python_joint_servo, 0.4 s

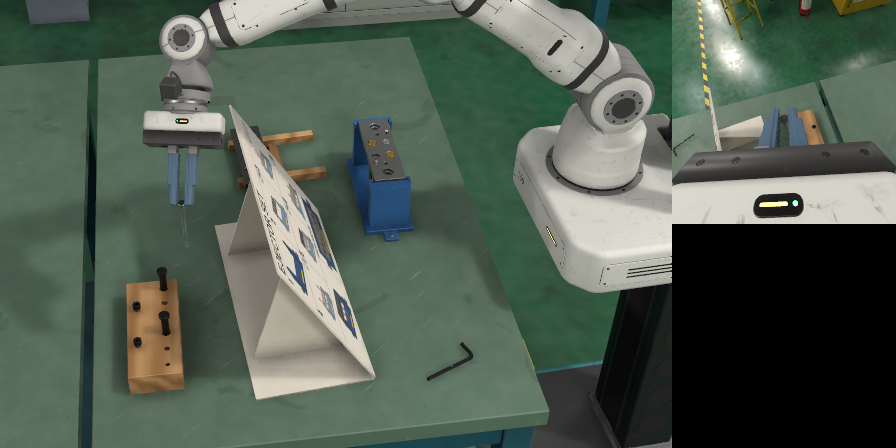R joints 1 46 66 48 66 84, 768 141 1164, 17 67 -72, 97 -24 0, 11. Torso joints 601. Base. Camera 807 1393 2195, -16 -74 -66, -98 20 1
arm.servo_j([0.014, 0.797, 1.143, 0.831, 1.153, 1.462])
arm.gripper.move(0.011)
torso.move(0.601)
base.move(0.000, 0.000, 0.000)

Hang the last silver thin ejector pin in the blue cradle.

arm.servo_j([0.106, 0.573, 1.355, 0.823, 1.177, 1.468])
arm.gripper.move(0.000)
